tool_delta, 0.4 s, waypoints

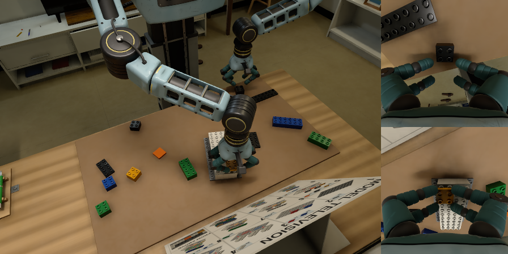R 89 633 393, 0 100 1, -100 0 -8, 20, tips 19 -18 109, 19 18 109, -19 18 109, -19 -18 109. L 157 648 783, 0 100 0, -99 0 -12, 33, tips 19 25 109, 19 -25 109, -19 -25 109, -19 25 109. Base. Camera 682, -4 75 66, 100 5 0

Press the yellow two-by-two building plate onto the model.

R501501501500501500485t500508494i500487491m500487491r500512492 L500500500500500500499t500500500i500500500m500499500r500500500 B500500500
